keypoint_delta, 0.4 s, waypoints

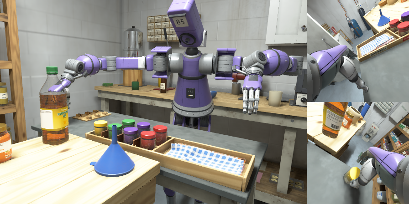R -438 229 1017, 0 100 0, -54 0 -84, 69, tips 15 5 124, 21 88 125, 4 89 125, -13 90 121. L 365 171 823, -3 100 -8, 39 9 92, 96, tips 15 12 123, 21 -106 124, 4 -106 125, -12 -107 121. Base. Camera 333, 0 18 98, 100 -3 0

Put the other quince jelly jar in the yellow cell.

R491530503501500503496500495t500500500i500500500m500500500r500500500 L500500500t500500500i500500500m500500500r500500500 B500500500
